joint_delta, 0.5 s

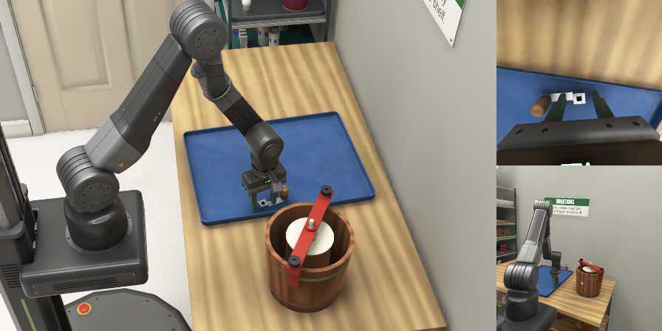R joints -20 50 100 0 30 92, 493 85 825, 0 0 -100, -96 -29 0, 50. Torso joints 492. Base. Camera 255 -1119 2204, 11 69 -71, 99 -15 1

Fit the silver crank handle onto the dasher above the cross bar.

R500505499500497500460 B500500500
